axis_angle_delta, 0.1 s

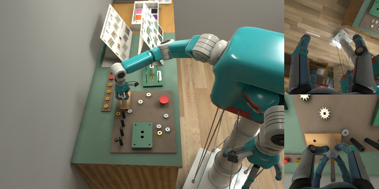R 109 -691 104, -1 -1 -100, 95 -30 -1, 23, tips 0 -17 121, 20 0 123, 0 19 122, -17 0 121. L 418 -7 507, 0 0 -100, 0 -100 0, 126, tips 0 73 123, 73 0 123, 0 -73 123, -73 0 123. Base. Camera 782 -120 1165, -53 -35 -77, -48 87 -6

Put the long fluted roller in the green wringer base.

right position: -0.7 0.1 3.0; rotation: -0.51 0.84 -0.21 0.2; gripper: 0.9; thumb: 0.0 2.2 -1.5; index: -3.7 0.0 -2.8; middle: 0.1 -3.6 -2.6; ring: 3.2 0.0 -2.3
left position: 0.0 0.0 0.0
base: 0.0 0.0 0.0
